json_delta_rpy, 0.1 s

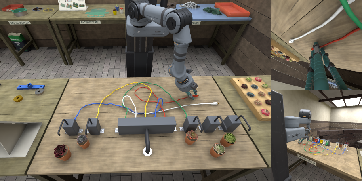R 469 335 22, -12 56 -82, 17 -80 -58, 28. Base. Camera 1082 -66 719, -69 2 -72, 3 100 0

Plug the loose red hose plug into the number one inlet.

{"arm": {"grip": 0.00}}
